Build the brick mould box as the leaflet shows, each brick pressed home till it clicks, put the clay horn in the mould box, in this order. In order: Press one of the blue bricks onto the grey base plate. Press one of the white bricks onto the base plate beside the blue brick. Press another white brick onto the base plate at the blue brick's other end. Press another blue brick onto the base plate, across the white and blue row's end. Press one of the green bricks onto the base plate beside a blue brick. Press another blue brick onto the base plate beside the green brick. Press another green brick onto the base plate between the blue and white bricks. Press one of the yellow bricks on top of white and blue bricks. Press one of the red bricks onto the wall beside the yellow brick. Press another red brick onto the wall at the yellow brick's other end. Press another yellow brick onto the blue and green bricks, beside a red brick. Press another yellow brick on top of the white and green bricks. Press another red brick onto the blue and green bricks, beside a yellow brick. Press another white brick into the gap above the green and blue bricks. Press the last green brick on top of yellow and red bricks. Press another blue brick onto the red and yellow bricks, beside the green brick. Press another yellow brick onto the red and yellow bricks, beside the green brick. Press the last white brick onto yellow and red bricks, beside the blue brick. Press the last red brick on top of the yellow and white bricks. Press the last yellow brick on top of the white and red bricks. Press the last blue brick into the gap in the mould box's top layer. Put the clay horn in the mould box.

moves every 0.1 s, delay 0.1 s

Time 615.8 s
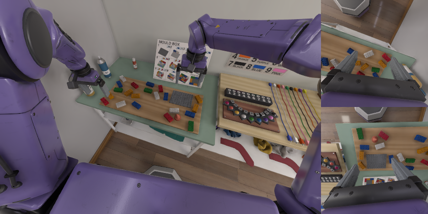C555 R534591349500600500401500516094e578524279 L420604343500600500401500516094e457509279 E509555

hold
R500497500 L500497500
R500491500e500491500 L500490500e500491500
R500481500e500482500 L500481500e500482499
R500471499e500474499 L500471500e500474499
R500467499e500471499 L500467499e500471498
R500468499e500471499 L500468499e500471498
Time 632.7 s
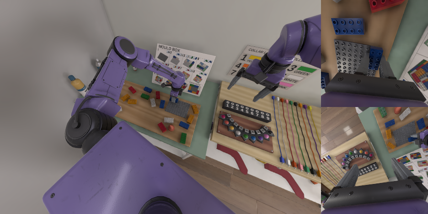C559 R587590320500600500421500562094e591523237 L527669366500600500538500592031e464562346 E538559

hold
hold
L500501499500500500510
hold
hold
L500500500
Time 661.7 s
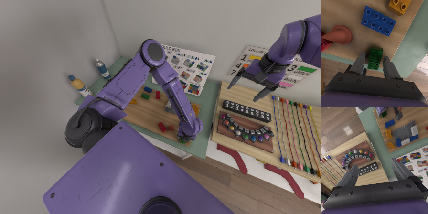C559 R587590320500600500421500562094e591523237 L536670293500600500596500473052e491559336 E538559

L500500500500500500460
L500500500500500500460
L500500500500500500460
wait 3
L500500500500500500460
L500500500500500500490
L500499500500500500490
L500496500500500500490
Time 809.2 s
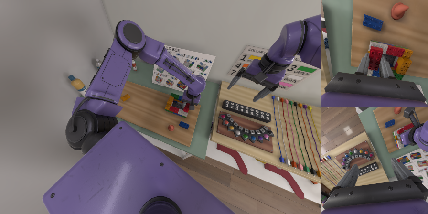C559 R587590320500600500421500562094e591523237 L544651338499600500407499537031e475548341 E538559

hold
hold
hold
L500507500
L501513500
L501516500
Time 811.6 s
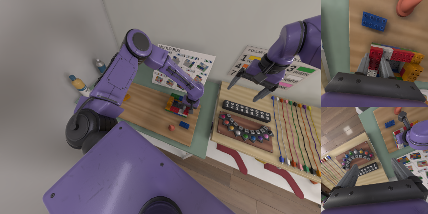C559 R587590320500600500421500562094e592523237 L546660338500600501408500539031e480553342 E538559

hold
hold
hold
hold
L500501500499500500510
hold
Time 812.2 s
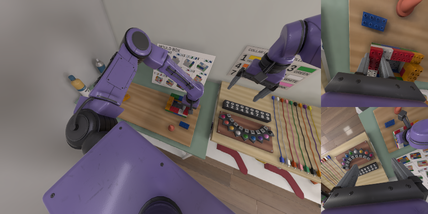C559 R587590320500600500421500562094e591523237 L545660338500600501408500539031e479553341 E538559

hold
hold
L499493500
L498482500500501500500
L487473504500503500500e479485502
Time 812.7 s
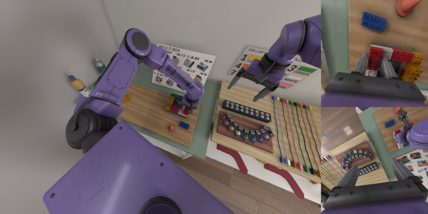C559 R587590320500600500421500562094e591523237 L545660337500600500408500539041e479553341 E538559

L469472509500506500500e461482505
L450478515500507500511e445487508
L437489519500508501500e436493508
L431497521500508501500
L429503522500508501500
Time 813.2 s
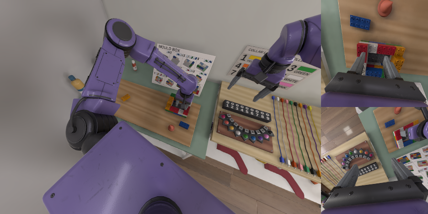C559 R587590320500600500421500562094e591523237 L533651342501600500411500545052e464547343 E538559

L428505521500508500500e428509497
L428506521500508500500e426513492
L427506521500507501500e423517486
L427506521500507501500e425523480
L427506521500507501500e425531473
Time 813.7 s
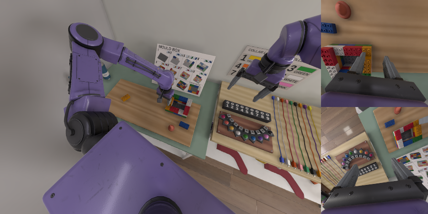C559 R587590320500600500421500562094e591523237 L505652350501600500416500555052e435550342 E538559

L428506521500508501500e424542465
L428506521500508501500
L430507520500508501500e431584444
L430507520500508501500e445588438
L428508520500508501500e461578437
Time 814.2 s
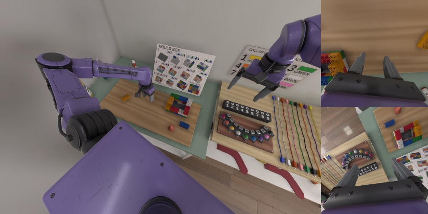C559 R587589320500600500421500562094e591523237 L477653359501600500422500563052e405569327 E538559

L425507521500507502500e474558443
L424507521500507502500e483542451
L426509521500507502500e489530460
L428512520500507501500e493523467
L438516517500506501500e497517477
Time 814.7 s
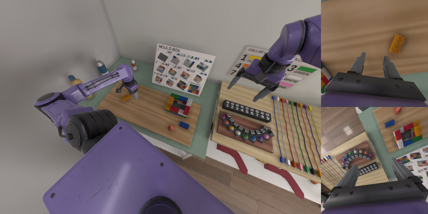C559 R587590320500600500421500562094e591523237 L450656367501600500429501571052e393593305 E538559

L454520513500506501500e499513485
L471519508500505502500e501509493
hold
hold
hold
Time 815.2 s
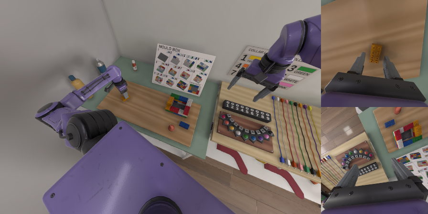C559 R587590320500600500421500562094e591523237 L433663372500600500435500576052e393599299 E538559

hold
hold
L500508500500498500500
L501516500500497500500
L501521500
L501519500
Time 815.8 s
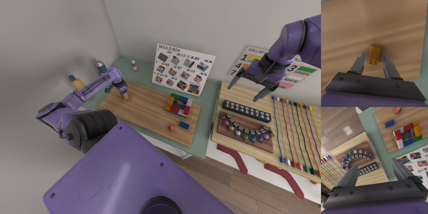C559 R587590320500600500421500562094e591523237 L432665372500600500434500575052e393599299 E538559

L500514500
L500510500
hold
hold
hold
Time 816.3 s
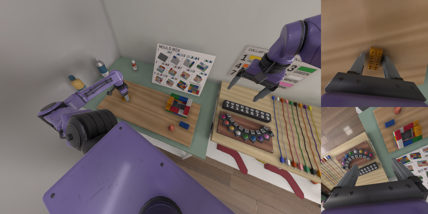C559 R587590320500600500421500562094e591523237 L433671372500600500433500574052e393600300 E538559

L500500500500500500460
L500500500500500500460
L500500500500500500460
L500500500500500500490
L500499500500500500490
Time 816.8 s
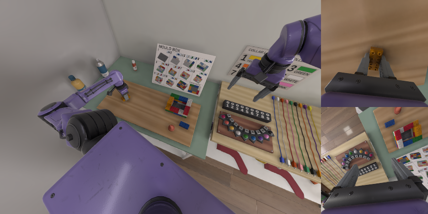C559 R587590320500600500421500562094e591523237 L433671372500600500433500574031e393600300 E538559

L500495500500500500490e500503497
L501489499500501500500
L505478498500505500500
L512469495500511500500
L529466490500516500500e498490505
L545469485500519500500e500488512
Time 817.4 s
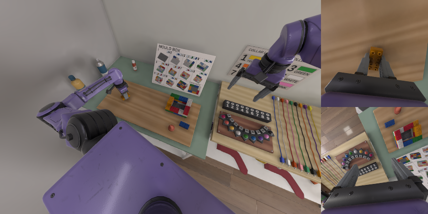C559 R587590320500600500421500562094e591523237 L434666372500600500436500577031e393599300 E538559

L559477480500520500500e504486521
L566484478500520500500e506481529
L569488477499520500500e510475537
L570490476499520499500e516466545
L568491477499519499500e522449552
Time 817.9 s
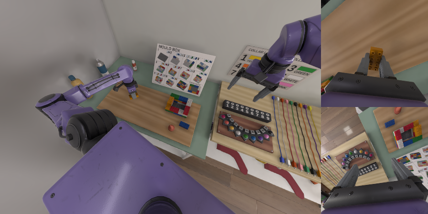C559 R587590320500600500421500562094e591523237 L455656365499600501459499591031e394593308 E538559

L563491478500518499500e533421558
L561491479500517499500e549404559
L562491479500518499500e563408553
L567492476499519499500e573429545
L572492475499520499500e577452537
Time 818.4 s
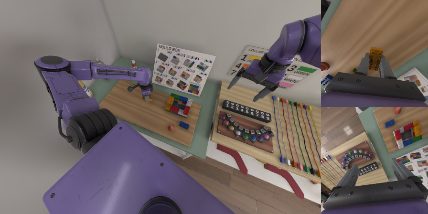C559 R587590320500600500421500562094e591523237 L480653357499600501483499598031e408564330 E538559

L573492474499521499500e576468529
L573492475499521499500e573477522
L572492475499520499500e570484516
L572492476500519498500e569489511
L570495476500519498500e566495507
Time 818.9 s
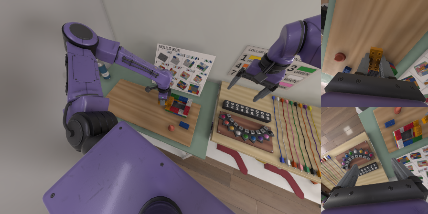C559 R587590320500600500421500562094e591523237 L507650347498600500510500599031e438548341 E538559

L566501477500520498500e563502504
L553508482500518499500e551508503
L536514488500516499500
L519513494500511499500
hold
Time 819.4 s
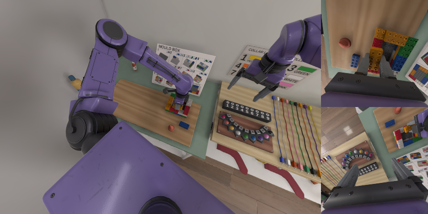C559 R587590320500600500421500562094e591523237 L530650339499600500534500594031e461549344 E538559

hold
hold
hold
L500506500
L500512500
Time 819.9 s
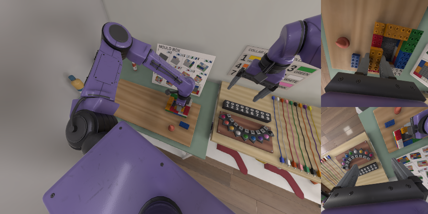C559 R587590320500600500421500562094e591523237 L532653339500600500540500592031e463550344 E538559

L500516499
L501516499
L501513499
L501510500
L500506500
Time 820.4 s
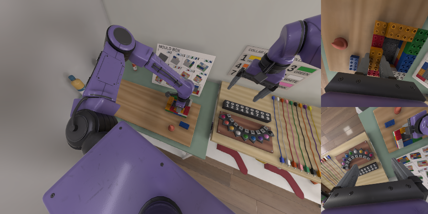C559 R587590320500600500421500562094e591523237 L532658338500600500540500592031e465553344 E538559

hold
hold
hold
L499509499
L499515499
L499519500
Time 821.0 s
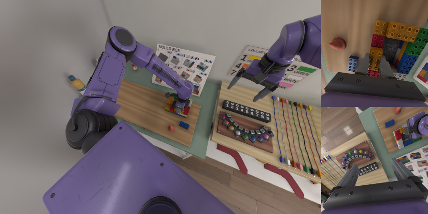C559 R587590320500600500421500562094e591523237 L532659339500600501540499592031e466553344 E538559

L499520500
L499519500
L499517500
L499510500e500506501
L499502500e496503501
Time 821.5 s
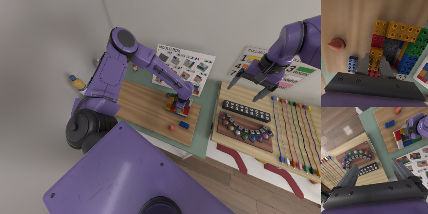C559 R587590320500600500421500562094e592523238 L533660340501600501540498592031e468554346 E538559

L499501499
L499500499
hold
hold
hold
hold
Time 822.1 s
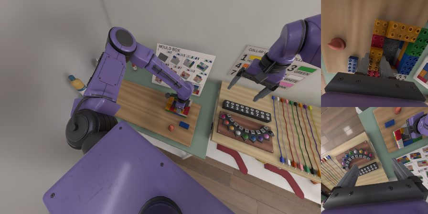C559 R587589320500600500421500562094e591523237 L532660338500600501539499592031e466554344 E538559

hold
hold
L499500499
hold
hold
L499500499499499501510
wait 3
L500494500
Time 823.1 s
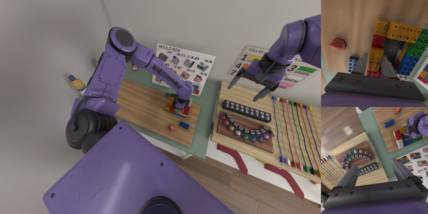C559 R587590320500600500421500562094e591523237 L532660338500600500539500592041e466554344 E538559

L501484499500501500500
L505474489500502499500
L513470473500503500500
L521476456500504500511e521483491
L528486443500505500500e535489489
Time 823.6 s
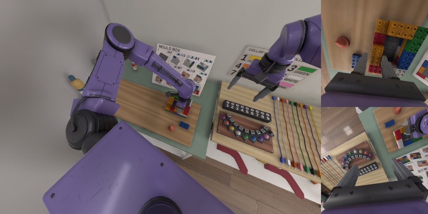C559 R587590320500600500421500562094e591523236 L533654336500600500540500592041e465550343 E538559

L529504442500505500500
L525523449500505500500
L518535462499504500500
L511537477499503500500
L505529489e516520499
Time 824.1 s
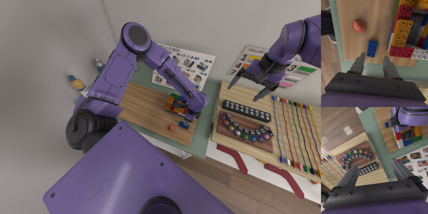C559 R587590320500600500421500562094e591523237 L543656316500600501546500589052e481549339 E538559

L502518496500501499500
L500508499
hold
hold
hold
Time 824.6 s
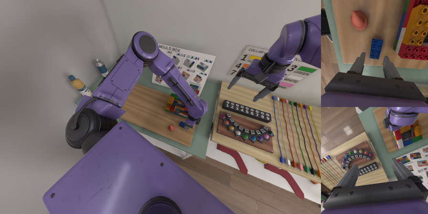C559 R587590320500600500421500562094e591523237 L544663313500600500548500588052e485554338 E538559

hold
hold
L500500501
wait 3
L500508500
L499515500500499500500
L499520500
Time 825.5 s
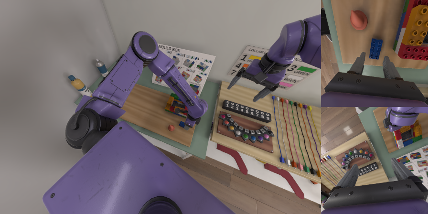C559 R587590320500600500421500562094e591523237 L544663313500600500548500588052e485555339 E538559

L499519500
L500514500500499500500
L500510500
hold
hold
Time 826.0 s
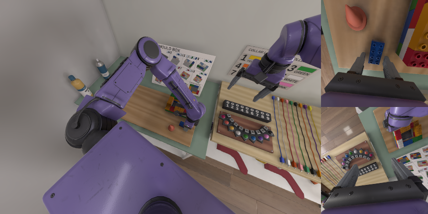C559 R587590320500600500421500562094e591523237 L544670313500600500546500589052e488558338 E538559

hold
L500500500500500500460
L500500500500500500460
L500500500500500500460
L500500500500500500490
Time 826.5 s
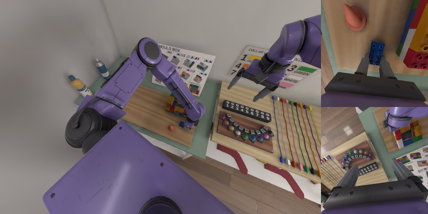C559 R587590320500600500421500562094e591523237 L544671313500600500546500589031e488559338 E538559

L500499500500500500490
L500496500500500500490
L500491500
L499480501e491489502
L497469503500499500500e485482503
L490459511500498500500e474475505
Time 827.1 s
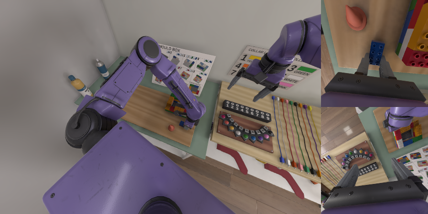C559 R587590320500600500421500562094e591523237 L544668313500600500546500589031e487557338 E538559

L483454520500498500500e463471507
L474458532500497501500e453475509
L467466541
L462476548500497501500
L461483550
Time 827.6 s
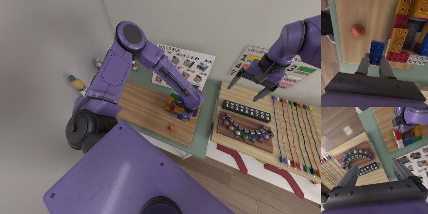C559 R587590320500600500421500562094e591523237 L537653322500600500544500590031e473548341 E538559

L461491549500497500500e446503506
L464499545
L472508535500498500500
L482514523500498501500
L491513511
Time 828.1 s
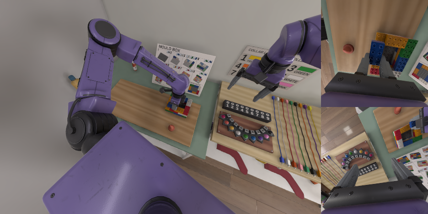C559 R587590320500600500421500562094e591523237 L523649340501600500541500591031e453548344 E538559

hold
hold
L500501500
hold
hold
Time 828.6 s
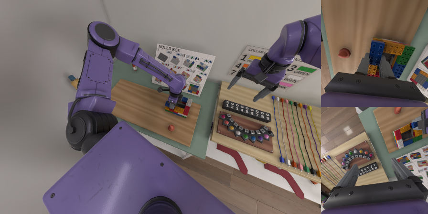C559 R587590320500600500421500562094e591523237 L521652343499600500540500592031e452550344 E538559

L500507500
L500512500
L500516500
L502515501500501499500
L502513501
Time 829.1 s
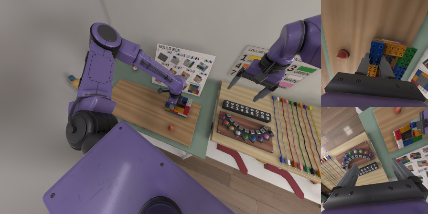C559 R587590320500600500421500562094e591523237 L521655343499600500540500592031e453551345 E538559

L501510501
hold
hold
hold
hold
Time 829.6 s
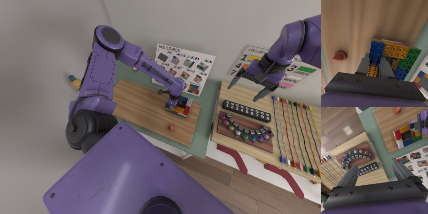C559 R587590320500600500421500562094e591523237 L522659343500600500540500591031e455553345 E538559

L500510500
L500517500500500499500
L500520500499500498500
L500520500e498514503
hold
L499518500
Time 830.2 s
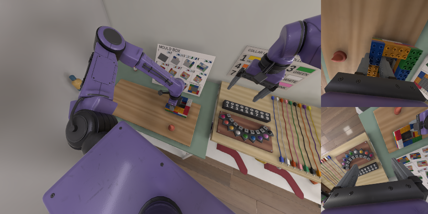C559 R587589320500600500421500562094e592523238 L522660345501600500540499591031e456554347 E538559

L499510500499500501500
L499502500500500503500
L499501500
L499500500
hold
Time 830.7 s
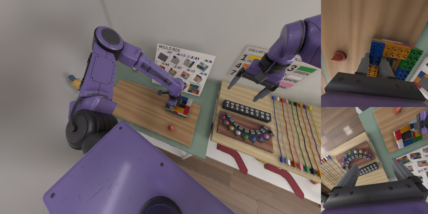C559 R587589320500600500421500562094e591523237 L522660343502600500540499592031e454553345 E538559

L499500500500500502500
hold
hold
L499501500500500501510
hold
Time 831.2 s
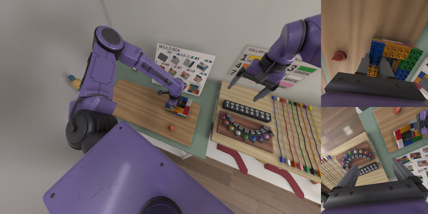C559 R587589320500600500421500562094e591523237 L521660343501600500540500592031e454553345 E538559

hold
hold
L501494500500500501500
L501484500
L500478498500504500500
